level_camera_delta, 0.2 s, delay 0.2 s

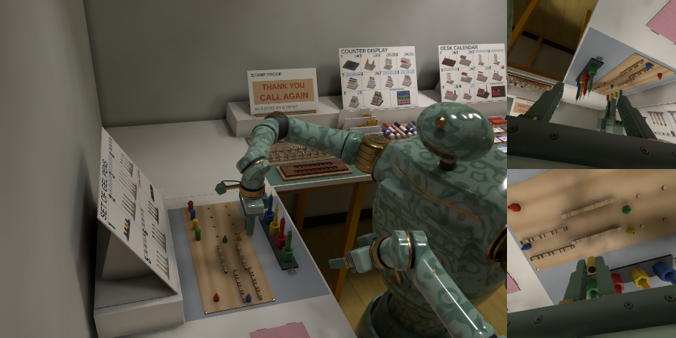R 28 780 935, -1 100 0, -21 0 98, 14. L 266 704 750, -34 71 62, -88 0 -48, 80. Base. Camera 901, 3 53 85, 100 -5 0

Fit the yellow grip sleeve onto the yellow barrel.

R552450572501508499496 L500500500500500500500 B500500500
